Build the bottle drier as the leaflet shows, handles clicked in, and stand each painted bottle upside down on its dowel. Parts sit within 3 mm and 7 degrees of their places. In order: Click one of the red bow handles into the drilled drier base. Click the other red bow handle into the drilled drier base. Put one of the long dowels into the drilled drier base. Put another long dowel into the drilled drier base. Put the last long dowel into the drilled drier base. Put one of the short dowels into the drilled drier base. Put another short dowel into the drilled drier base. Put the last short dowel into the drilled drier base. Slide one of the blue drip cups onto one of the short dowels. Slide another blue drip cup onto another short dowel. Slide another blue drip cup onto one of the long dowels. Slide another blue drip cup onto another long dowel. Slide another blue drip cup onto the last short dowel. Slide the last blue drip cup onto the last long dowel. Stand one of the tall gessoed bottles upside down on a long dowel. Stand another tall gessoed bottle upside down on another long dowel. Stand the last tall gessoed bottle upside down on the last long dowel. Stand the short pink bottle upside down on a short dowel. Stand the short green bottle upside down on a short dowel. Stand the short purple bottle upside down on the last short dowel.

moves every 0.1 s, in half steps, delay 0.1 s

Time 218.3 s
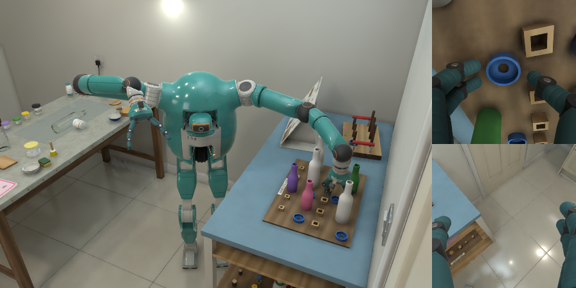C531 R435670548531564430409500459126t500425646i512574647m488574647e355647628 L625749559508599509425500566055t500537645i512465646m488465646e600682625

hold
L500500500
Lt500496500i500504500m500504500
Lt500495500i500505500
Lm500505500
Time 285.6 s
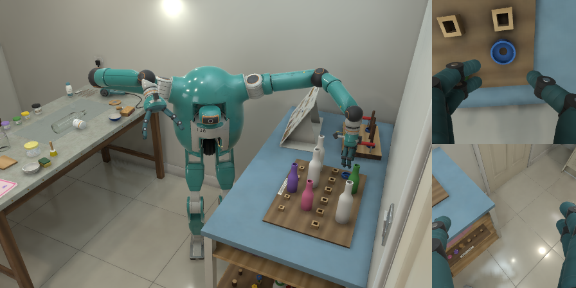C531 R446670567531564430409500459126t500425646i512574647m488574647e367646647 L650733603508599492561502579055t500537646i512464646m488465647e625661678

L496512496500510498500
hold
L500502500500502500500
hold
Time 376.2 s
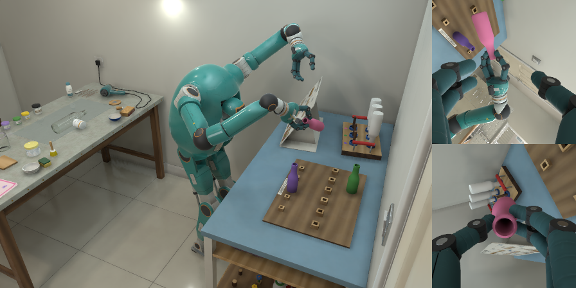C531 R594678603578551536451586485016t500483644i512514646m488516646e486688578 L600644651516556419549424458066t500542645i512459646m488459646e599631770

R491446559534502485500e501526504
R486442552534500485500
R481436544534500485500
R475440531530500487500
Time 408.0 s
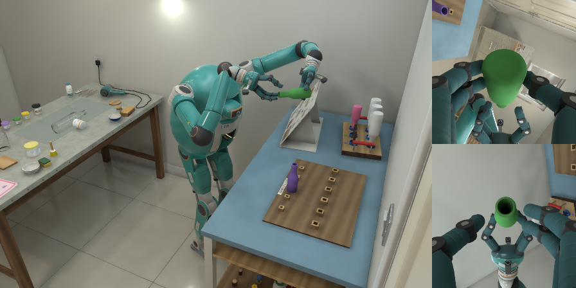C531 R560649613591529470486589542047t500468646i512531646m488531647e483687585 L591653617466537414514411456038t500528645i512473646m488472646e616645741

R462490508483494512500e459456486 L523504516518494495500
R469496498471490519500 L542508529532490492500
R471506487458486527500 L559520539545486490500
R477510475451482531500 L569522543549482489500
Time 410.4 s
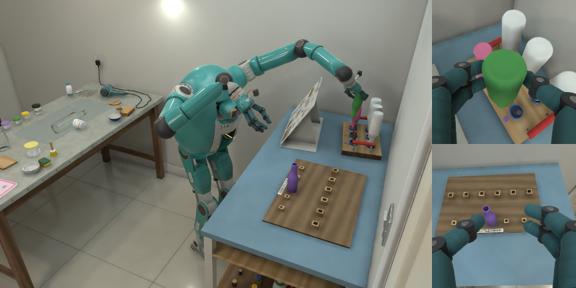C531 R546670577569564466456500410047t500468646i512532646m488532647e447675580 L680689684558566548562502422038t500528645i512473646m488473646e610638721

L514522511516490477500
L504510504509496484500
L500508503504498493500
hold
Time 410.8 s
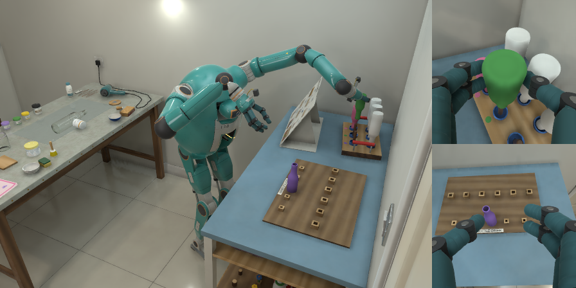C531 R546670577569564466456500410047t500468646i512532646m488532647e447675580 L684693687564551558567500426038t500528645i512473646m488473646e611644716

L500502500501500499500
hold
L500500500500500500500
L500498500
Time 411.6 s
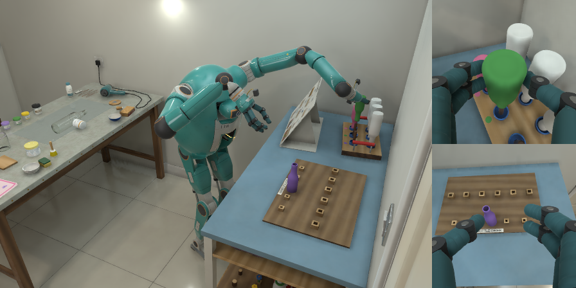C531 R546670577569564466456500410047t500468646i512532646m488532647e447675580 L684697687563551558567501426038t500528645i512473646m488473646e611645715

L497538500499500501500e514528502
L500540503
L500544500
L500554500
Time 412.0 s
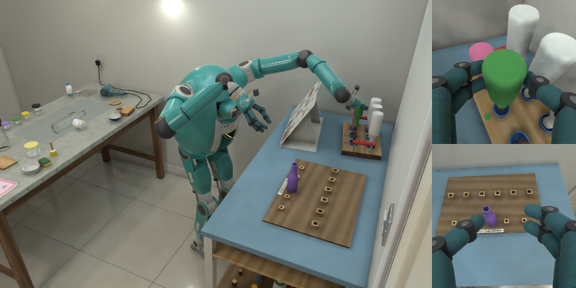C531 R546670577569564466456500410047t500468646i512532646m488532647e447675580 L684706687563552558567501426038t500528645i512473646m488473646e613650716

L500550500
L499538501
L499524501
L500510500
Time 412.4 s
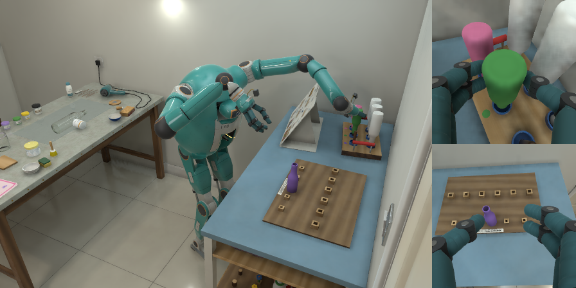C531 R546670577569565466456500410047t500468646i512532646m488532647e447675580 L684716687563552558567501426038t500528645i512473646m488473646e614655714

hold
hold
L499504499
L497510500
L499512501
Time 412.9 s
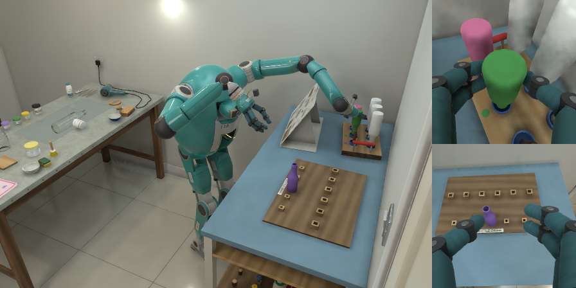C531 R546670577569564466456500410047t500468646i512532646m488532647e447675580 L684716687563552558567501426038t500528645i512473646m488473646e615656714

L500510500
L500508500
L500506500
L500506500m500519494
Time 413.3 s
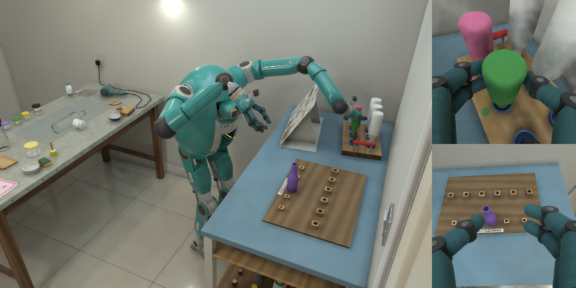C531 R546670577569564466456500410047t500468646i512532646m488532647e447675580 L683719687563552558567501426038t500528645i512473646m488473646e615658713

L500506500
hold
hold
R521516501502500507500 L500502500
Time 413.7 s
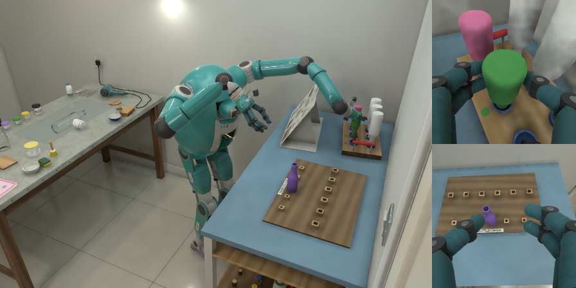C531 R546670577569564466456500410047t500468646i512532646m488532647e447675580 L683720687563552558567500426038t500528645i512473646m488473646e615658713

R541532503506500514500 L500500500t500483495i500514496m500514496
R560548504509500520500 Lt500494499i500505499m500505499
R569560502511500524500 Lt500501500i500499500m500499500
R575570502512500525500 Lt500502500i500498500m500498500
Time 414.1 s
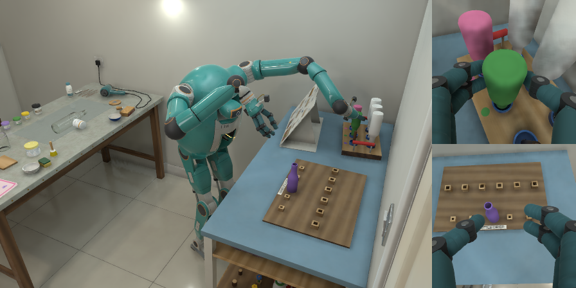C531 R554677578562572469456500410047t500468646i512532646m488532647e457676580 L683719687563552558567501426039t500529645i512473646m488472646e615658713

R576572504512500525500 Lt500503500i500497500m500497500
R576574504511500524500 Lt500503500i500496500m500496500
R572574502511500524500 Lt500509500i500491500m500491500
R561570503510500521500 Lt500507500m500493500
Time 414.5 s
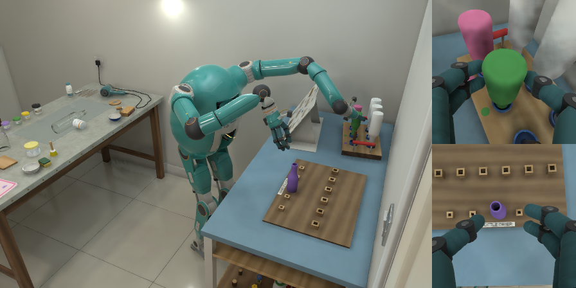C531 R572695578545586478456500410047t500468646i512532646m488532647e477678582 L683720687563552558567501426047t500533645i512469647m488468646e615658713

R550562503509500520500 L500494500
R533550501507502515500 L500476500t500502500
R517536500506502511500 L500456500
R506520500502500507500 L499446499
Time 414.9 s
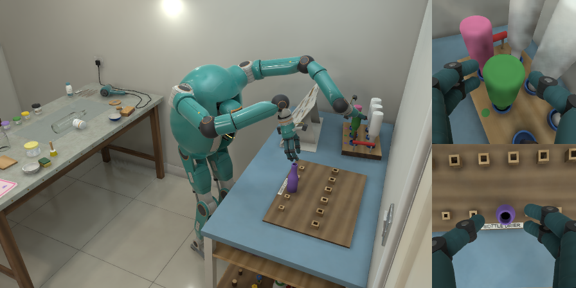C531 R581708579532593484455500411047t500468646i512532646m488532647e492680588 L684716687563552558567501426059t500539645i512462647m488463646e615657714

L499446499500500503500t500503500i500497500m500496500
L496456499500506508500
R500502500 L493468496499516516500
L480468489496528527500
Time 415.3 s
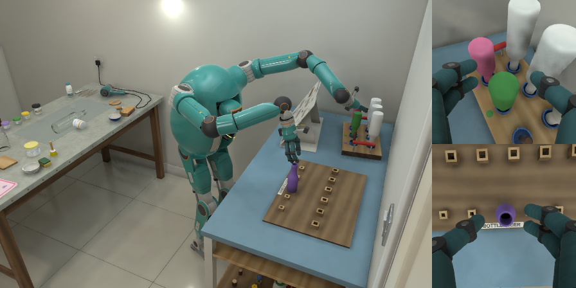C531 R582710579530594484455499411047t500468646i512532646m488532647e494680589 L683706687562555555564504424064t500541645i512460647m488460646e614651717

L464462480494538536500
R499498501 L445456467492548537500
L431456459492554534500
L422456454491556530500
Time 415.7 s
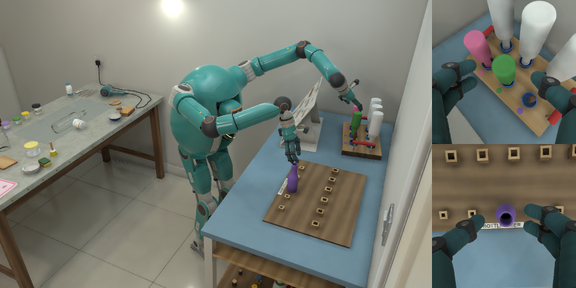C531 R582710579530594484455499410047t500468646i512532646m488532647e494680589 L673697681560573532535512407065t500542645i512459647m488459646e613642729

L420458451491558527500e490470551
L418458450491560521500e488476547
L418460450488560516500e491484547
L418462450488560510500e494490541
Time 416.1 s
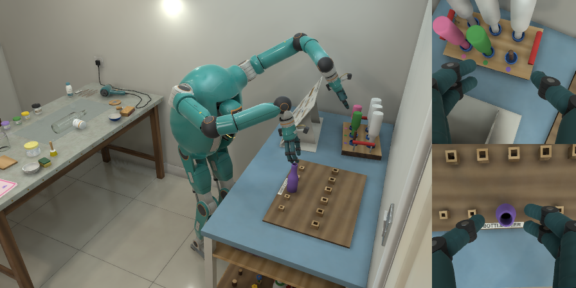C531 R582710579530594484455499411047t500468646i512532646m488532647e494680589 L655688669554584501489508401065t500542645i512459647m488459646e611635741

Re501506501 L420462451486560506500e495494540
L420462451484562502500e495498540
L421468453484564496500e498504537
L422460454480562489500
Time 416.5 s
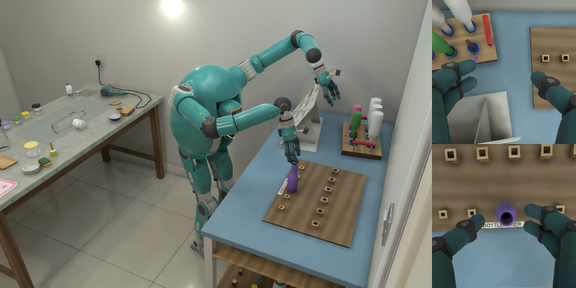C531 R582710579530594484455499410047t500468646i512532646m488532647e494681589 L637680657545584468444498417065t500542645i512459647m488459646e610634749

L428464457478558485500
L442474465480552484500
L457476473480544484500
L470484482485530486500
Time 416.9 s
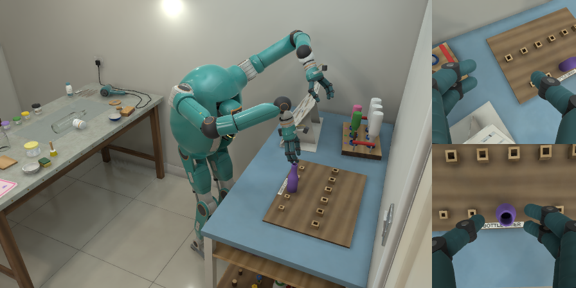C531 R582710579530594484455499411047t500468646i512532646m488532647e494681589 L623672648535572440415497448065t500542645i512459647m488459646e610635756

L483490489490520490500
L491494495494512494500
L496498499497506497500
hold
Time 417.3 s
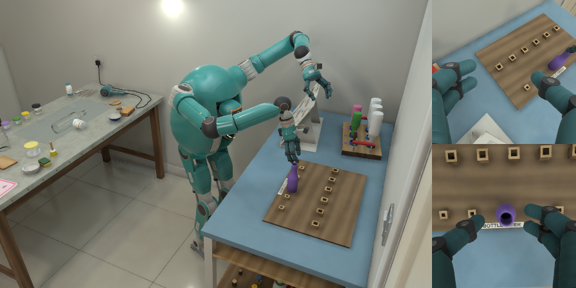C531 R582710579530594484455499411047t500468646i512532646m488532647e494681589 L619670646531565431408500460065t500542645i512459647m488459646e610637760

hold
R497520500501500499500
R494540500
R494550500
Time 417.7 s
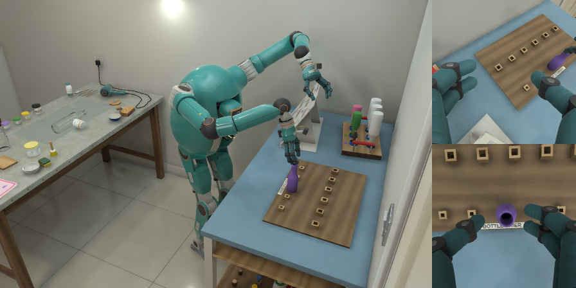C531 R581713579531594485455500411047t500468646i512532646m488532647e494682589 L619670646531565430408500460065t500542645i512459647m488459646e610637760

R497546500
R500540500
R500530500
hold
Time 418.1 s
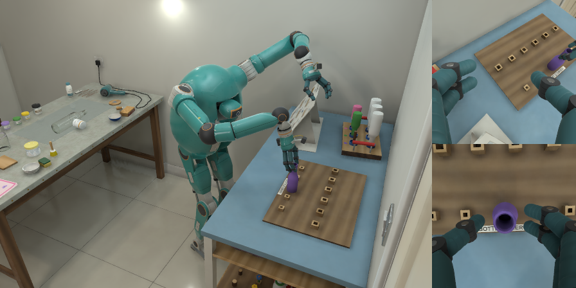C531 R581722579531594485455500411047t500468646i512532646m488532647e491687588 L619670646531565430408500460065t500542645i512459647m488459646e610638760

R500504500
hold
Rt500506499i500495500m500495500
hold
Rm500495500
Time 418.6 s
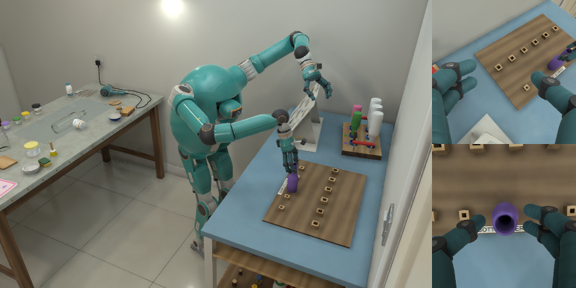C531 R581723579531594485455500411043t500470645i512530646m488530647e491688588 L619670646531565430408500460065t500542645i512459647m488459646e610638760

Rt500504500i500496500m500495500
Rt500504500i500496500m500495500
Rt500504500i500496500m500495500
Rt500504500i500496500m500495500
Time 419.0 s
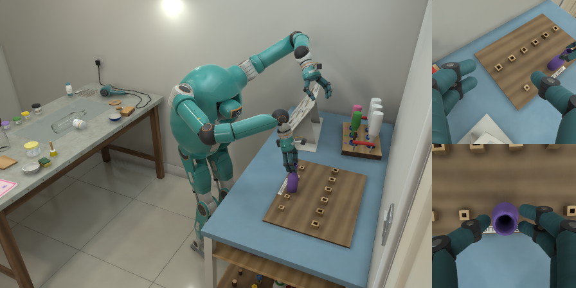C531 R581723579531594485455500411032t500476645i512525646m488524647e491688588 L619670646531565430408500460065t500542645i512459647m488459646e610638760

Rt500504500i500496500m500495500
Rt500504500i500496500m500495500
Rt500504500i500496500m500495500
Rt500504500i500496500m500498500
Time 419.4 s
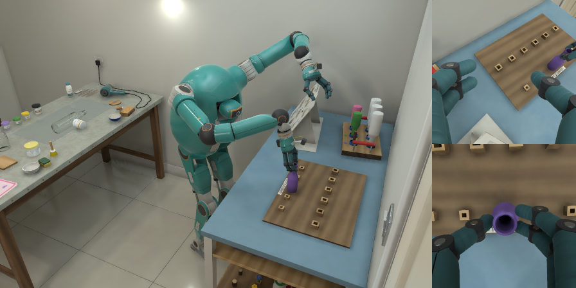C531 R581723579531594485455500411023t500480645i512520646m488519647e491688588 L619670646531565430408500460065t500542645i512459647m488459646e610638760

Rt500499500i500496500m500500499
Ri500496500
Ri500495500
Rt500510497i500496498m500493498
Rt500517494i500492497m500488497
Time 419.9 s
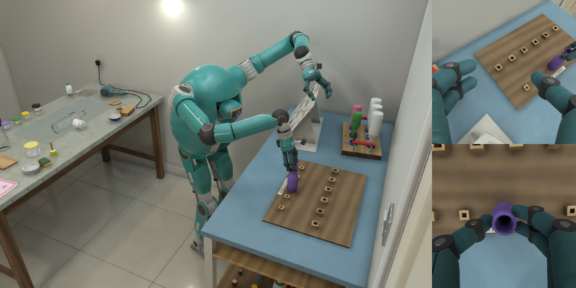C531 R581723579531594485455500411022t500479645i512516647m488519646e491688588 L619670646531565430408500460065t500542645i512459647m488459646e610638760

Rt500512496i500496498m500492498
Rt500512496i500493497m500490497
Rt500513495i500491497m500488496
Rt500515494i500489496m500487495
Rt500516494m500486495
R500490500t500516493i500488495m500485495 L499494499494496506500
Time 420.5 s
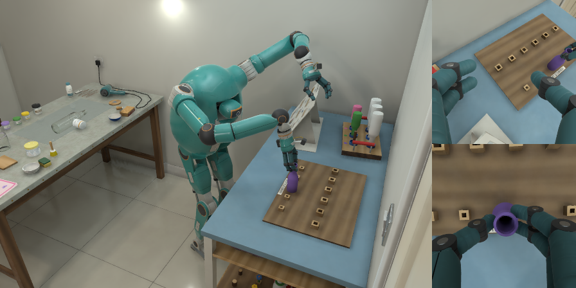C531 R581723579531594485455500411017t500483645i512516646m488518646e491688588 L619670646531565430408500460065t500542645i512459647m488459646e610638760

R500470500 L496484499489488517500
R500458500503500497500t500517493 L489476497484482529500
R499460501506502494500 L479472496476476540500e495496511
R497462503510508487500t500519492i500487495m500483494 L467472494472472547500e493494510
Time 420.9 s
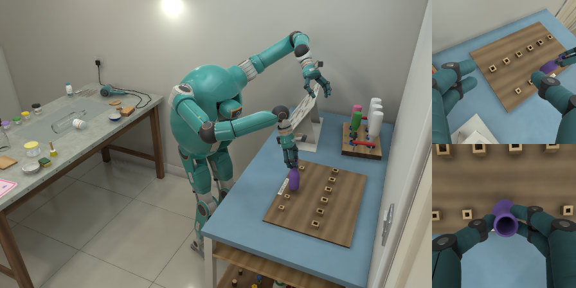C531 R581718579532594485455501410016t500483645i512515646m488518646e492686588 L618667645528563428413486454065t500542645i512459647m488459646e610638761

R495456509518512478500t500521490i500485494m500481492 L459474491472470550500
R491450516529516470500 L452478490472470553500
R487434526536520462500 L450478489472472556500
R484424537541520459500 L450480489473474557500
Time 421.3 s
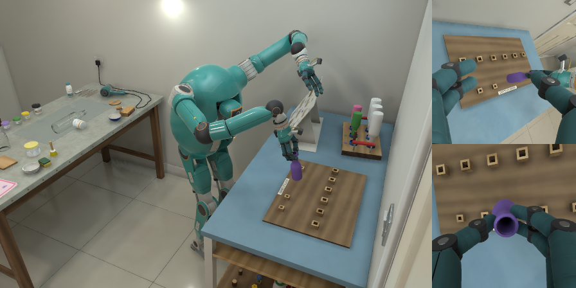C531 R580708581545589495450520416016t500484645i512515646m488517646e486686585 L609661643523555420437445444065t500542645i512459647m488459646e609637763

R484420543546520458500 L450482489473476557500
R483422544547518459500e456542494 L453484486476476557500
R483424544547516459500 L454486481477478559500e498492490
R484426543548514461500 L456490477479480557500
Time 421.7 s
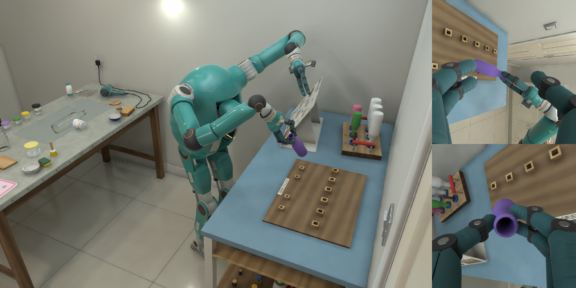C531 R577690591571570512451561437016t500484645i512515646m488517646e474693583 L598657641516547413478416451065t500542645i512459647m488459646e609637762

R483426541550512462500 L463494476482484551500
R483430539550508462500 L472498474486486541500
R484436534549506463500 L481504476489490531500
R484444526546504466500 L488504481492494520500
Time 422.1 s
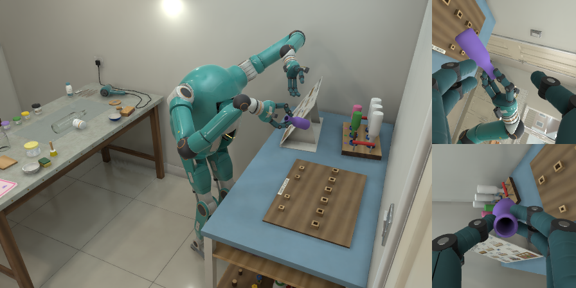C531 R574676599587543524466588465016t500484645i512515646m488517646e468703584 L590655636511540409514409462065t500542645i512459647m488459646e610636758

R484452520542502471500
R485462513533500477500
R487474505525500482500
R492486500517500488500
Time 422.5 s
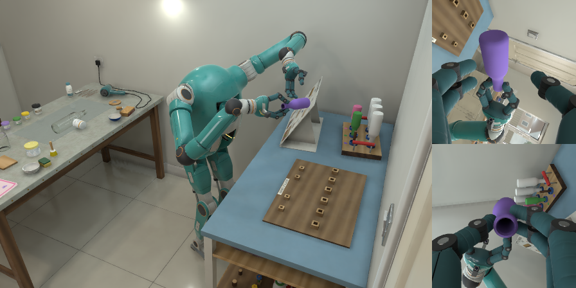C531 R570662605595510531490599500016t500484645i512515646m488517646e466713587 L588655632510537408527409467065t500542645i512459647m488459646e611636755

R497494500
hold
R500500500
hold
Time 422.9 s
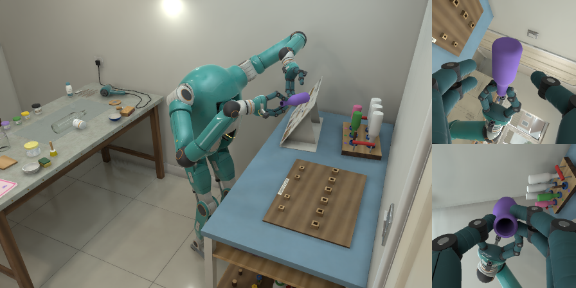C531 R569660605595503531495600507016t500484645i512515645m488517646e466716588 L588655632510537408526409467065t500542645i512459647m488459646e610636755

B500499498
B502496493
B504491487
R498500496501500499500i500486495m500480492 B507487480
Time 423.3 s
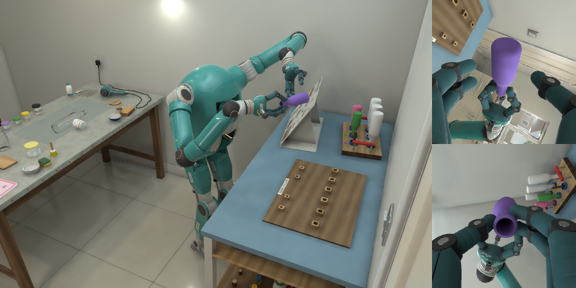C531 R568660604595503531494600507016t500484645i512515645m488517646e464716588 L587655631509536407526409467065t500542645i512459647m488459646e611636754

B509482473
B510478467
B511474462
B512472457
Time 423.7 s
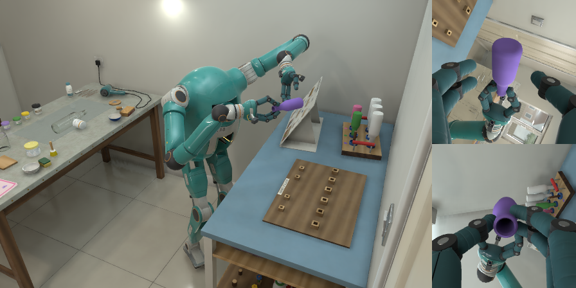C531 R556660591597503523495600508016t500484645i512515646m488517646e452716583 L578656616502537407524409465065t500542645i512459647m488459646e611636736

B514469453
B515466449
B516464446
R498500499 B516463444
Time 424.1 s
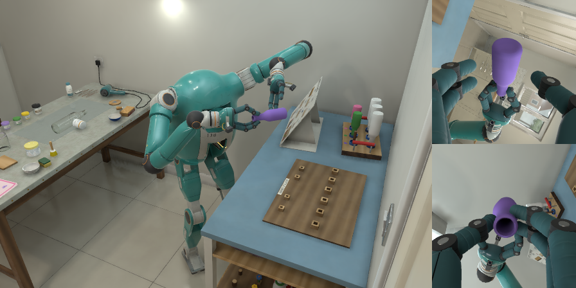C531 R533660569600503509497600508016t500484645i512515646m488517646e428716576 L558655591489537408518409462065t500542645i512459647m488459646e607636706

B516462444
B516462443
B516463444
B516464445
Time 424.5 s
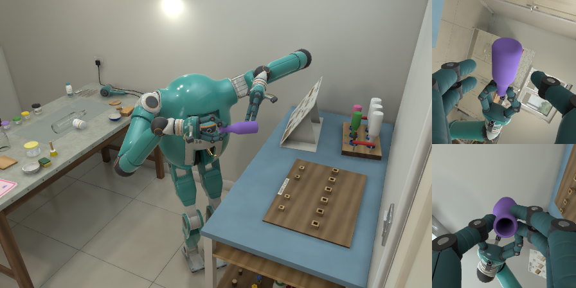C531 R500660548600503492498600509016t500484645i512515646m488517646e398716573 L528655565473537411511409459065t500542645i512459647m488459646e597636669

B515465448
B514467451
B513470454
B512473458
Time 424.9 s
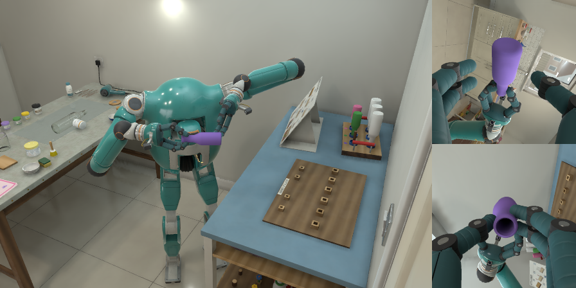C531 R466660533597503476500600509016t500484645i512515646m488517646e370716574 L497656545459537416505409458065t500542645i512459647m488459646e582636637

L502500502 B511476465
Rt500520491m500479491 B510480470
B507485476
B505489483
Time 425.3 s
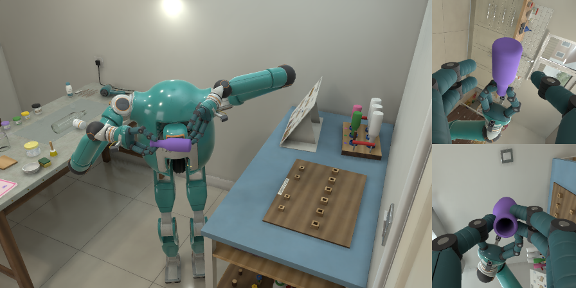C531 R442660526594503465501600509016t500484645i512515646m488517646e351716578 L474655535450537422500409458065t500542645i512459647m488459646e569636617

B503493490
hold
hold
hold
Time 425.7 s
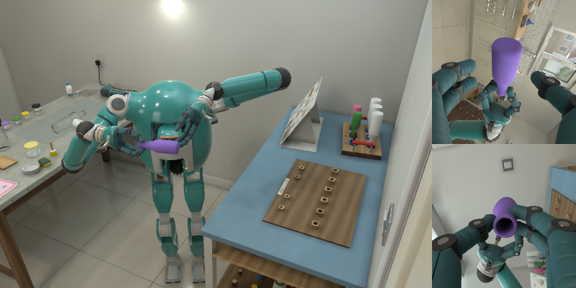C531 R434660525592503461501600509016t500483645i512515646m488517646e345716580 L466655532447537423498409458065t500542645i512459647m488459646e564636611

hold
hold
L498500498
L496504490500506502500
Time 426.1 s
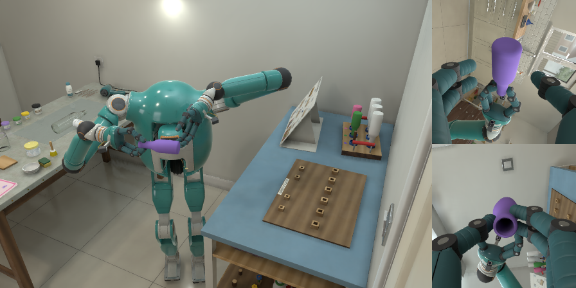C531 R434660525592503462501600509016t500483645i512515646m488517646e345716580 L467655533447537423498409458065t500542645i512459647m488459646e564636611

L495508480500512502500
L495510474498514502500
L495508474498514504500
L487512471498510502500
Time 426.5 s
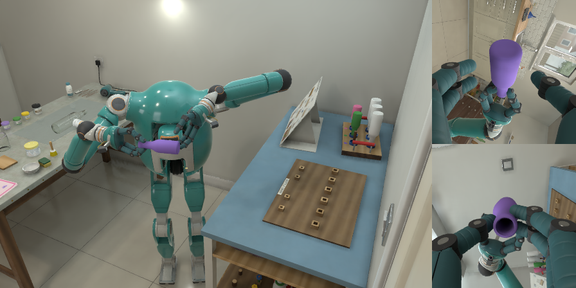C531 R434660525592503461501600509016t500483645i512515646m488517646e345716580 L466657529441536427496409458065t500542645i512459647m488459646e564638609

L479512471
L479512475
L483508481
L490506492
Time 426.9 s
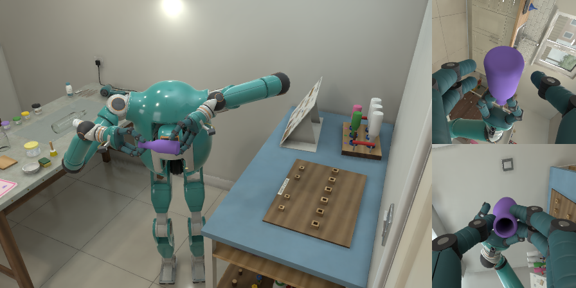C531 R434660525592503461501600509016t500483645i512515646m488517646e345716580 L462659523438535430495409459065t500542645i512459647m488459646e561639604

L498502498
Ri500487496
Lt500496500i500504500m500504500
Lt500495500i500505500m500505500
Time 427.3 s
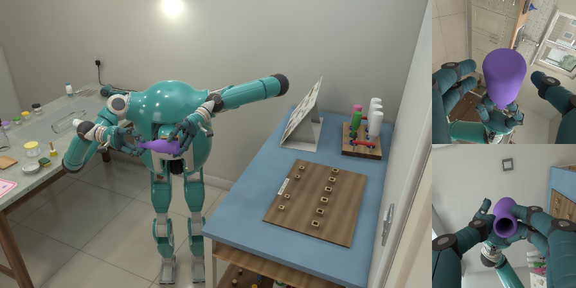C531 R434660525592503462501600509016t500483645i512515646m488517646e345716580 L461660522438535430495409459065t500542645i512459647m488459646e560640602

Lt500495500i500505500
Lt500495500i500505500m500505500
Lt500495500i500505500m500505500
Lt500495500i500505500
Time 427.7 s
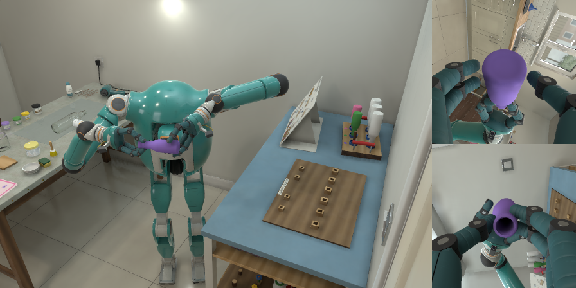C531 R434660525592503462501600509016t500484645i512515646m488517646e345716580 L461660522438535430495409459056t500537645i512464647m488463646e560640602

Lt500495500i500505500m500504500
Lt500496500i500505500m500504500
Lt500496500i500505500m500504500
Lt500496500i500505500m500504500
